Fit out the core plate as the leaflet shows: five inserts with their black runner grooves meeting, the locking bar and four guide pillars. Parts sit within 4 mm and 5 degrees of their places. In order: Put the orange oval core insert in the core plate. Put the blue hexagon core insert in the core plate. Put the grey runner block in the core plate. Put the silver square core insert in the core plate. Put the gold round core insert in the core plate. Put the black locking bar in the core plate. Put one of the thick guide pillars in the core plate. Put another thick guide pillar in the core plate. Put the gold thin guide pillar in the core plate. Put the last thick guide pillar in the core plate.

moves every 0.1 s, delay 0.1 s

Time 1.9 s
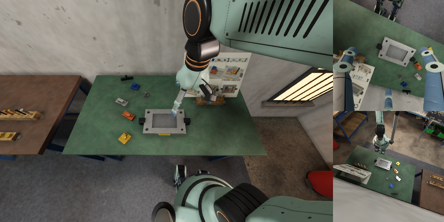C560 R517586313500600500401501515142t500418647i571541647m429541647e553504236

hold
B500501500
B500504501
B500508502
B499512503
B499516504
B499519506
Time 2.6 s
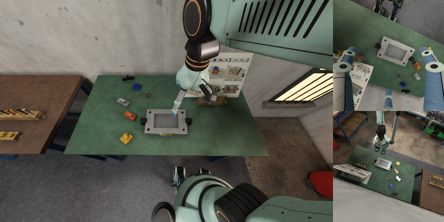C560 R517586313500600499401501515142t500418647i571541647m429541647e551504236

B499523507
B498526507
B498529507
B498531508
B498533509
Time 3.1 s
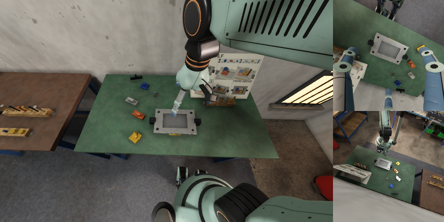C560 R517586313500600500401501515142t500418647i571541647m429541647e551504237

B498535510
B498536510
B497537510
B497538511
B497538511
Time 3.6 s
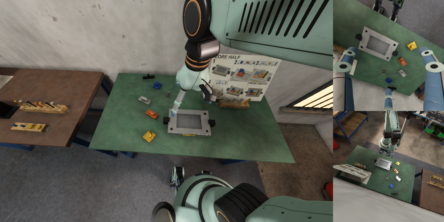C560 R517586313501600499401501515142t500418647i571541647m429541647e553504236

B498539510
B498538510
B498536510
B498535510
B498533509
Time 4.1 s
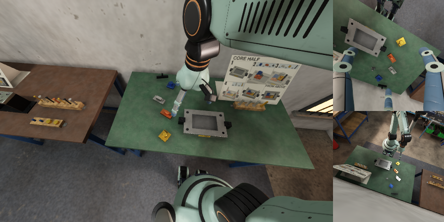C560 R517586313501600499401501515142t500418647i571541647m429541647e553504236

B498531508
B498528507
B498525507
B498522507
B499519506
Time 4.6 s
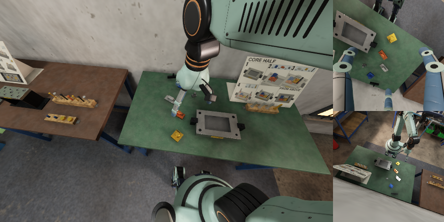C560 R517586313501600499401501515142t500418647i571541647m429541647e553504236

B499516504
B500512503
B500508502
hold
hold
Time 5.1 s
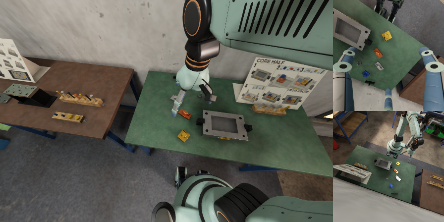C560 R517586313501600499401501515142t500418647i571541647m429541647e553504236

hold
hold
hold
Rt500501500i499500500m501500500
R501501502500504500500t500512500i490494500m510494500
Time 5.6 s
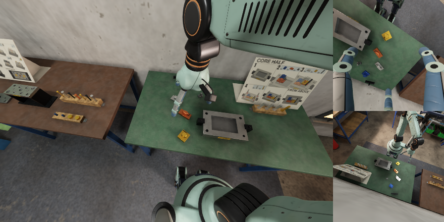C560 R517586313501600499401501515142t500418647i571541647m429541647e553504236

R502502504500509500500
R504504508500516500500t500510499i491495499m509495499
R506507511500524500500t500507499i491495499m509495499
R508509515500531500500t500506500i490495500m510495500
R509509517501535500500t500505500i490494500m510494500
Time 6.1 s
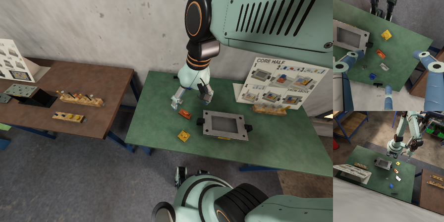C560 R518587316500600499407501538118t500433646i557533647m443533647e551504239

R509509518501537500500t500506500i489494500m511494500
R509510518500537500500t500507500i490494500m510494500
R509510518500537500500t500508500i490494500m510494500
R510510518501537500500t500509500i491495500m509495500
R510510517501537500500t500509500i496497500m504497500
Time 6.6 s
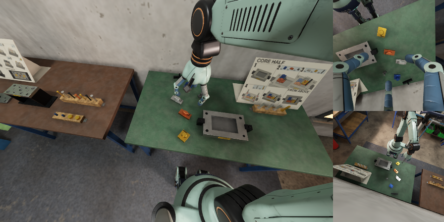C560 R523593326500600499453501588087t500443646i542524647m458524647e549505247

R509510517500538500500t500509500i497498500m503498500
R509509518500538500500t500502500i499499500m501499500
R509510518501537500500t500506499i489494498m511494498
R510512518501537500500t500505500i499500500m501500500
R509514516501534500500
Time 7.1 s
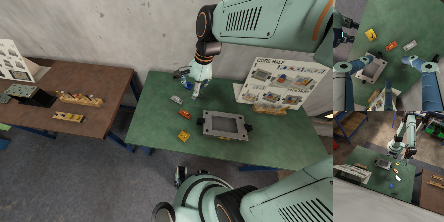C560 R529598335500600500522500598069t500453646i535520646m465520646e547508255

R507523512500527500500i504502501
R504531508500517500500t500501500m498501500
R502536504501508500500
R501536501
R500536500
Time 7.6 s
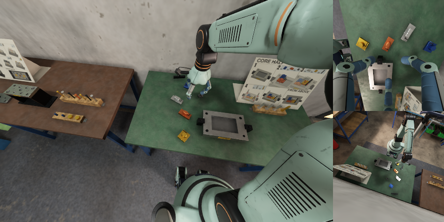C560 R532612341500600500560500580067t500458646i536520647m464521646e546511264

R500536500500500500500
R500537500
R500536501
R500537500
R500537500
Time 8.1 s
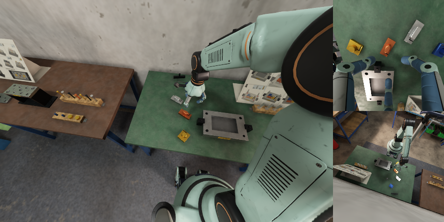C560 R532632341500600500561500579067t500458646i536520647m464521646e545516274

R500537500
R500535500
R500528500
R500521500
R500513500
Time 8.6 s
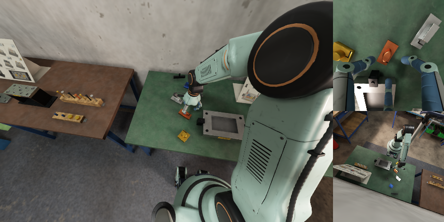C560 R532651341500600500561500580067t500458646i536520647m464521646e543523285

R500506500
R500502499
hold
hold
hold
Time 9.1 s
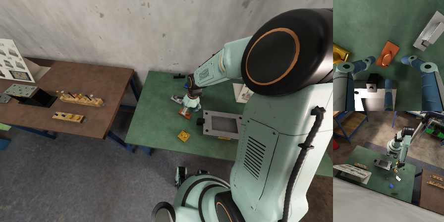C560 R532655341500600500561500580067t500458646i536520647m464521646e543525287

R498503502t500505500i495497500m504497500
R496506502
R496510502t500505500i495497500m504498500
R497513502t500505500i495497500m504498500
R499514501t500505500i495497500m504498500
R500512500t500504500i495497500m504498500
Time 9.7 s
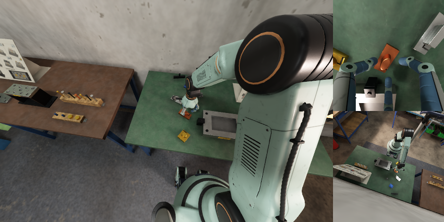C560 R530660342500600500561500580053t500466646i529517647m469518646e541528291

R500508500t500505500i495497500m504498500
R500505500t500504500i495497500m504498500
R500502500t500504500i495497500m504498500
Rt500504500i495497500m504498500
Rt500504500i495497500m504498500
